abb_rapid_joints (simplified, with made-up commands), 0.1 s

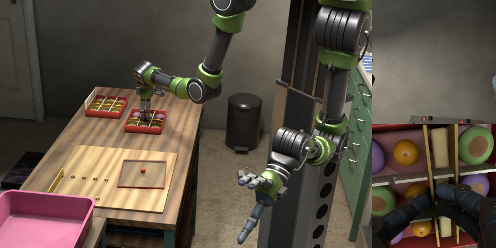R joints 80 11 80 -28 -70 -124, 125 -700 46, 6 8 -99, 66 75 10, 6, tips 0 -13 145, 12 10 146, -12 10 146. L joints 20 -15 135 0 -69 0, 531 383 363, 94 34 0, 0 0 -100, 126, tips 0 75 145, 12 -74 147, -12 -74 147. Torso joints 708. Base. Camera 1175 1027 1023, -53 -72 -45, -81 58 3
T_ROB_R: MoveAbsJ [80.2,10.8,80.1,-27.8,-70.4,-124.2], v10, fine, tool0;
T_ROB_R: g_MoveTo 6.2;
T_ROB_R: Set_thumb [0.0,-12.9,144.8];
T_ROB_R: Set_index [11.5,10.3,145.9];
T_ROB_R: Set_middle [-11.5,10.4,146.0];
T_ROB_L: MoveAbsJ [19.9,-15.3,134.6,0.0,-69.0,0.2], v10, fine, tool0;
T_ROB_L: g_MoveTo 126.1;
T_ROB_L: Set_thumb [0.0,75.1,145.4];
T_ROB_L: Set_index [11.5,-74.0,146.6];
T_ROB_L: Set_middle [-11.5,-74.0,146.6];
Set_torso [707.8];
Set_base [0.0,0.0,0.0];

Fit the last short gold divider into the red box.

T_ROB_R: g_MoveTo 10.4;
T_ROB_R: Set_thumb [0.0,-13.5,144.7];
T_ROB_R: Set_index [11.5,13.8,145.9];
T_ROB_R: Set_middle [-11.5,13.9,146.0];
T_ROB_L: Set_index [11.5,-74.1,146.5];
T_ROB_L: Set_middle [-11.5,-74.1,146.5];
Set_base [-0.2,0.1,0.0];
